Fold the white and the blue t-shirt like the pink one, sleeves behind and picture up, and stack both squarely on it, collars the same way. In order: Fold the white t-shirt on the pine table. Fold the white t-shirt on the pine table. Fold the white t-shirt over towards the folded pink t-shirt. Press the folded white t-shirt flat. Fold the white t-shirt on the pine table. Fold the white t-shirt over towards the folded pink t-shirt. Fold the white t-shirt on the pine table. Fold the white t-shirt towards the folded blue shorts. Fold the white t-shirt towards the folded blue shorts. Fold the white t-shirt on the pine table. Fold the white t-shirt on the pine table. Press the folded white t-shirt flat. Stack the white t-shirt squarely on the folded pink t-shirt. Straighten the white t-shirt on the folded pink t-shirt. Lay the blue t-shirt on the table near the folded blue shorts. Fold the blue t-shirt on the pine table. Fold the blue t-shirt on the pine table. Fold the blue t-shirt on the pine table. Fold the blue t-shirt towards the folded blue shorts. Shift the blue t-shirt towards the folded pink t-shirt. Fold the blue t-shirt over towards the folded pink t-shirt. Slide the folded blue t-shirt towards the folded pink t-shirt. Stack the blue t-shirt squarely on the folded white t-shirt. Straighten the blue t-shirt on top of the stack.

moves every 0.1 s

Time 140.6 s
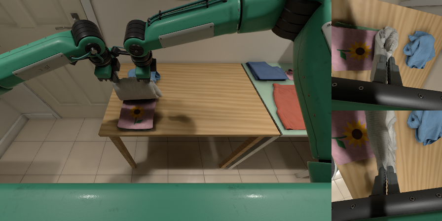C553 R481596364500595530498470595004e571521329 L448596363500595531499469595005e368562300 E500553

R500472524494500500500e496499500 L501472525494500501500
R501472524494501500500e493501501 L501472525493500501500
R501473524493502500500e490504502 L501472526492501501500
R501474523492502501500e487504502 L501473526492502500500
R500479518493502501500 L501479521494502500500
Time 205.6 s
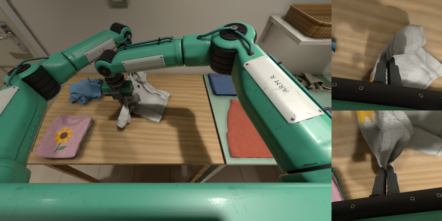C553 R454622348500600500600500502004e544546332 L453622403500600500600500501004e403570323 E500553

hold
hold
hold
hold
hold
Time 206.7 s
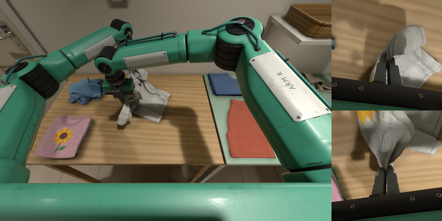C553 R457617346501600502600499502004e547542332 L456617402501600501600499501004e403568324 E500553

R521468491501500498500 L522468494502500498500
R522469491501501498500e518477498 L523468494502500498500
R523470491502501498500 L522470494501500498500
R524470491502500497500 L524469494502500497500
R524470491501500497500 L525470494502500497500
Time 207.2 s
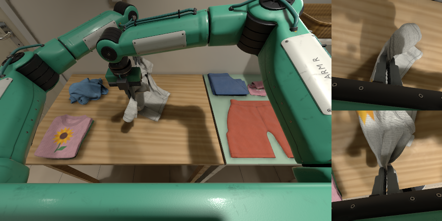C553 R468601343505600505600495501004e558530331 L467601399505600504600495501004e406562326 E500553

R524470492501500497500 L525471494502500498500
R525471492501500497500 L525472495502500498500
R526472492502500497500 L526472495502500497500
R526473492502500497500e520480492 L526471495502500497500
R526472492502500497500 L527472495502500497500
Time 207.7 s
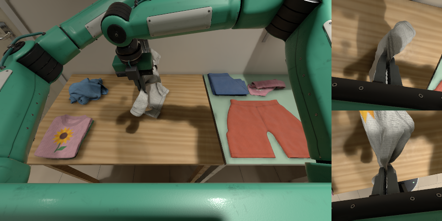C553 R481586339510599508600490502004e569519328 L480586397510599508600490501004e412555328 E500553

R527472493502501497500 L527471495503499497500
R527473493502501496500 L527472495503500497500
R527474493501500496500 L527473496502500496500
R528473493502500496500 L527474496502500496500
R529474493502500496500 L528474496503500496500
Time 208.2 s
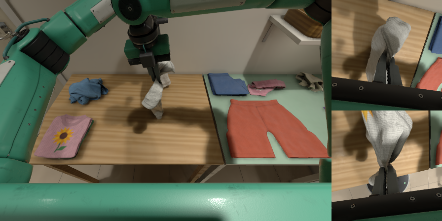C553 R495572336515598512599484501004e580510323 L494572396516598512599484501004e420549330 E500553

R529475492502500496500e521485487 L530474495503500496500
R530477493502500496500e521486487 L531476496502500496500
R532478493502500495500e522488487 L531478496503500496500
R533480494502501495500 L533480497503500496500
R533482494502501495500 L534482497503500496500
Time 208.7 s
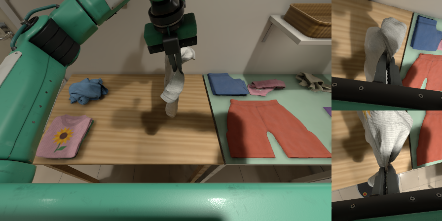C553 R512560334522596516597477500004e592503316 L511560394522596516597477500004e431542331 E500553

R535485494502500495500 L535484497503500495500
R536487494502500495500e524488481 L535487497503500495500
R536488494502501495500e523482475 L536489498503500495500
R535490494501501495500e522487478 L536490497503500495500
R529493495501500495500e517490481 L529492498502500495500
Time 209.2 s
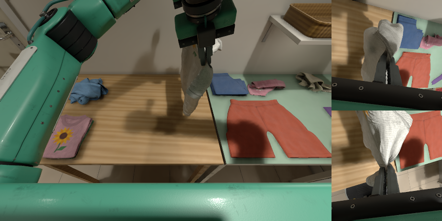C553 R531554332530593520595469498004e606497306 L530554393530593520595469499004e444539331 E500553

R521496497501500496500e510489483 L521495499
R509498498e504492490 L509498500501500498500
hold
R498499499
hold
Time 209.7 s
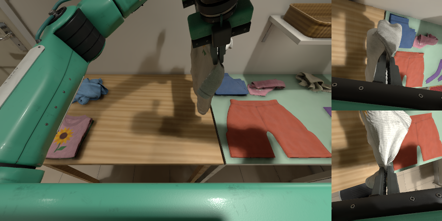C553 R537553332533592521594466498004e609494300 L536553393533592521594466499004e449538331 E500553

hold
R499499498
hold
hold
hold
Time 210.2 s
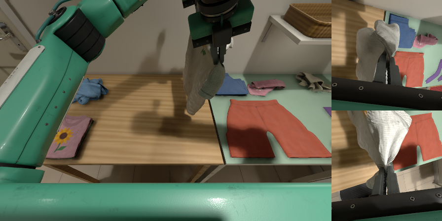C553 R537552332533592521594466498004e609494300 L536553393533592521594466498004e448538331 E500553

hold
hold
hold
hold
hold
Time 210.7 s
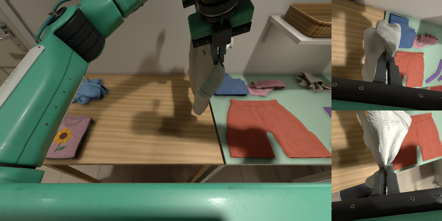C553 R537552332533592521594466498004e609494300 L536553393533592521594466498004e448538331 E500553

hold
hold
hold
hold
hold
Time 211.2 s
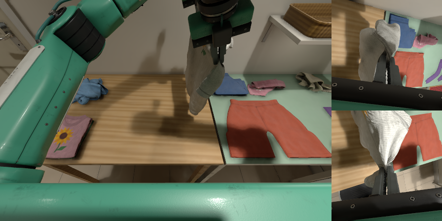C553 R537552332533592521594466498004e609494300 L536553393533592521594466498004e448538331 E500553

hold
hold
hold
hold
hold
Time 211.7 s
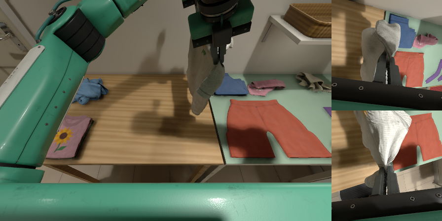C553 R537552332533592521594466498004e609494300 L536553393533592521594466498004e448538331 E500553

hold
hold
hold
hold
hold
